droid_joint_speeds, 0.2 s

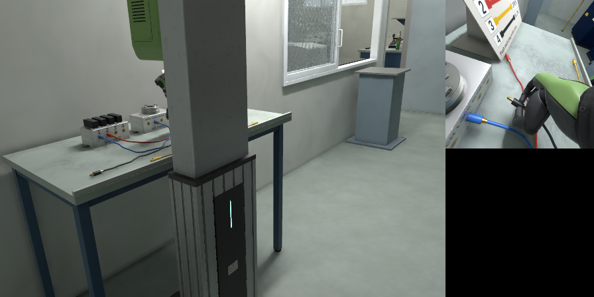R joints 15 23 79 -87 101, 513 -389 911, 26 24 -94, -16 -95 -28, 3, tips 18 33 106, 18 58 108, 7 45 63, -10 44 55. Torso joints 875. Base. Camera -802 718 1343, 64 -70 -32, -75 -66 -4

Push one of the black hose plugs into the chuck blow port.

[0.21, -0.07, -0.45, 0.49, -0.44, 0.99, 0.000, 0.000, 0.000, 0.002, -0.005, -0.006, 0.000, 0.000, 0.000, 0.000, 0.000, 0.000, 0.000, 0.000, 0.000, 0.00]
